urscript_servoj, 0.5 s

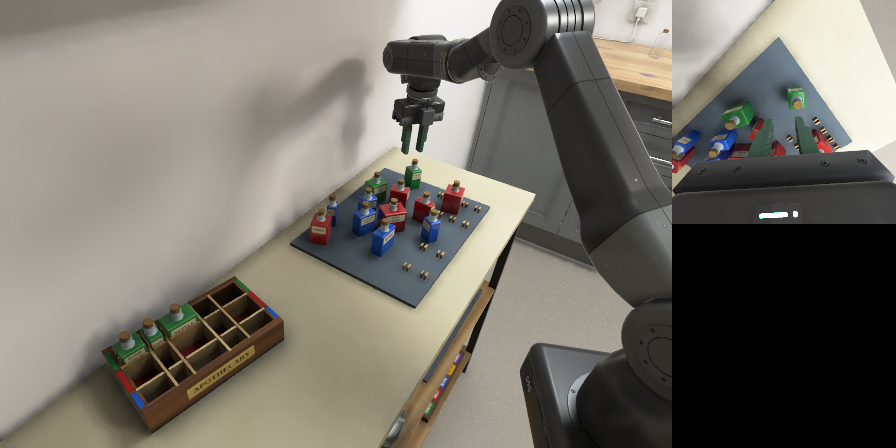R joints 57 62 42 0 76 2, 384 -621 135, 0 0 -100, -86 -51 0, 30. Torso joints 470. Base. Camera 432 375 638, 10 -79 -61, -99 -16 4
servoj([0.9964, 1.0848, 0.7285, 0.0030, 1.3255, 0.0429])
rq_move(186)
set_torso([0.470])
set_base([0.000, 0.000, 0.0000])

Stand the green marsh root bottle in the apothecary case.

servoj([1.0285, 1.1403, 0.6735, 0.0020, 1.3239, 0.0148])
